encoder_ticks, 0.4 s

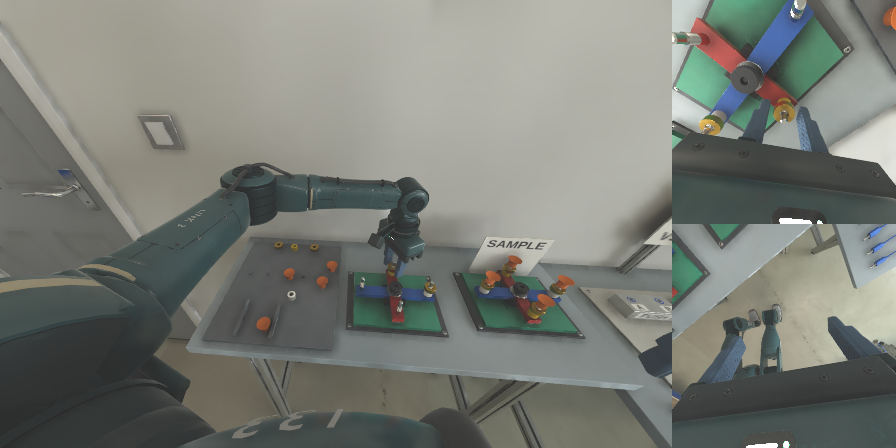R joints 109 71 -84 126 -70 105 -121, 331 -279 258, 0 0 -100, 0 -100 0, 110. L joints 85 18 -95 75 87 -83 -163, 528 67 68, 0 0 -100, 65 76 0, 36. Torso joints 414. Base. Camera 108 36 506, 72 33 -61, 42 -91 0
3287,2852,1093,3483,1248,3245,667,110,3019,2255,972,2901,3040,1105,188,36,414,0,0,2048

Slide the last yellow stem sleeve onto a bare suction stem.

3294,2847,1098,3478,1256,3254,669,110,3085,2291,971,2936,3093,1071,433,36,409,0,0,2048
